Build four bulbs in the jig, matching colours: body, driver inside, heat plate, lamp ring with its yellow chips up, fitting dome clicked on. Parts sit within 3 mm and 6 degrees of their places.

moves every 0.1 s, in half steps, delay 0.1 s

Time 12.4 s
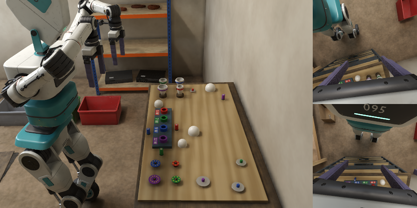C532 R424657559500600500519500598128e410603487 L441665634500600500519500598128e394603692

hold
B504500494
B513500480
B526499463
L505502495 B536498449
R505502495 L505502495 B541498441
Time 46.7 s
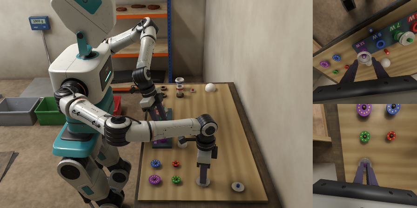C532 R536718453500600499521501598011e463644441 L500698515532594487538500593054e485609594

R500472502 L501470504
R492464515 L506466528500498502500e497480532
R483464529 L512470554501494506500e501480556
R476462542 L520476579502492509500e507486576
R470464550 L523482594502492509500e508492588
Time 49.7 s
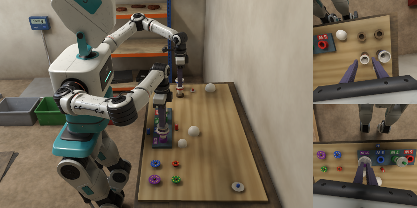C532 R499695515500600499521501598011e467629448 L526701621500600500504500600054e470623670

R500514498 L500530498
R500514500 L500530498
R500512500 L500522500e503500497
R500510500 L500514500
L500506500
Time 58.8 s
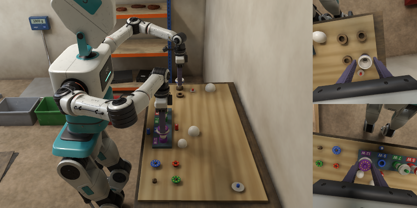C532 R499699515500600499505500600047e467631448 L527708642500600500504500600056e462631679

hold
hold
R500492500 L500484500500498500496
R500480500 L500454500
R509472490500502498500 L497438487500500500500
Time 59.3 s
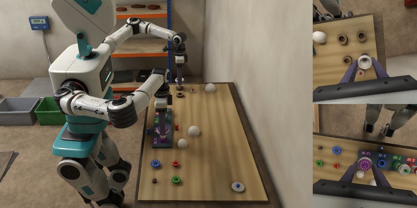C532 R499698515500600500505500600057e467630448 L527705642500600500504500600053e462630679

R524472475499504496500 L490446463
R543478459497504493500 L484454437e514472483
R556486445498504491500 L479454417e520466476
R560494438498506489500 L477454408e523466471
R562500437498508489500 L476458404e527466465
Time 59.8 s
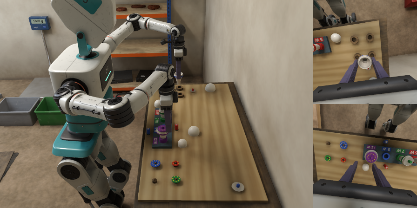C532 R509692505506600499508501600057e463629443 L523691627500600500504500600053e466622674

R562502437498506489500 L476462402e531466458
R564506437498506489500 L476464402e531466454
R564510439496506489500 L474468401e530466450
R562510439496506489500 L475470399e530464443
R562512439499506487500 L475474399e528466441
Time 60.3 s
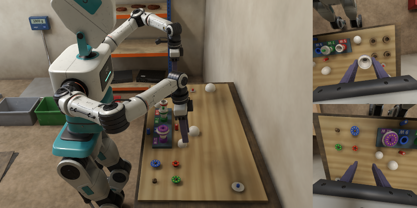C532 R526694488515599496514502599057e460632440 L516681600500600500504500600053e474612660

R562512439499508487500 L475476399e530470435
R562514439496508489500 L475480397e529474429
R561516441496506489500 L475484397e526476424
R561518441498506489500 L475490397e523478421
R562518439498506489500 L475498397e519484418
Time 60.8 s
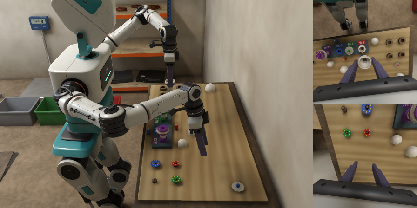C532 R543698471524597493521501598057e461635440 L509675572500600500504500600053e482604639

R562520439496506489500 L473508397e518490414
R561522441497506487500 L475518397e516498413
R561524443497506487500 L477534406e515506417
R559526442498506489500 L479554415
R554526447498506489500 L485566435
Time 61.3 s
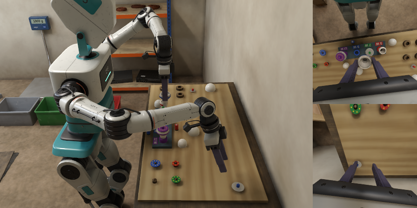C532 R560704454533594490527501596057e465640444 L502681545500600501504499600053e486605615

R547524456498506491500 L491568461
R536520468498504491500 L496558481
R524516479 L497542493
R513510487499502496500 L499526498
hold
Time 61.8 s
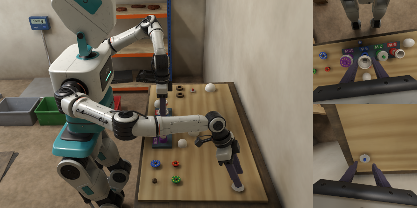C532 R570710444538592488530500595057e469644448 L500696536500600500504500600053e490611609

hold
hold
hold
hold
R500512500500500500468 L500506500
R500522500 L500516500
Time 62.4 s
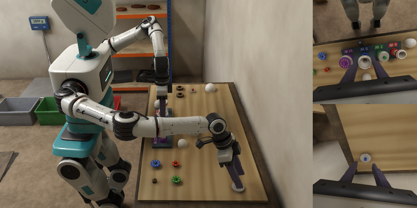C532 R570710444539591487531500595057e469644448 L500697536500600500504500600053e490611609

R502528500 L500526500
R502524500 L500528502e503506495
R500520500 L500528502
R500512500 L500522500
R500506500 L500512498
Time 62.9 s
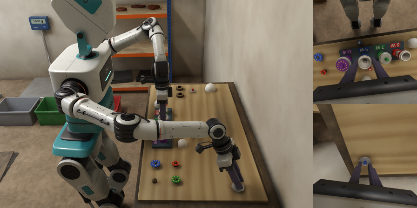C532 R570716444539591487531500595025e469647449 L500704537500600500504500600053e491614608

hold
L500500500
hold
L500500502500500500510
hold
L500500500
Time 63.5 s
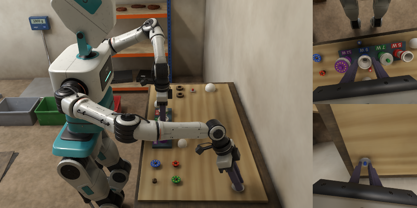C532 R570717444539591487531500595025e469647449 L500704537500600500504500600053e491614608

hold
hold
hold
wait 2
L500496500
L500478500
